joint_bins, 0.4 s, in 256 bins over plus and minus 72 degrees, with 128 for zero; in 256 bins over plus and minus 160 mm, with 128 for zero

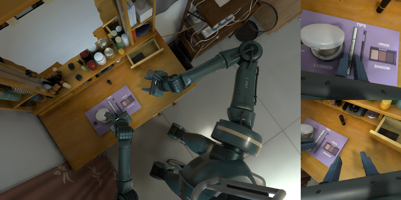R joints 77 80 -88 130 -126 56 48, 449 -286 124, 60 13 -79, 21 -98 0, 46. L joints 52 3 -66 81 -150 75 35, 529 -92 23, 45 -27 -85, -52 -85 -1, 14. Torso joints 315. Base. Camera 358 -130 1097, 4 -10 -99, -91 -43 1

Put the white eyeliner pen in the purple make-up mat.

132 108 126 111 126 134 137 106 131 133 131 144 132 140 131 32 128 128 128 128
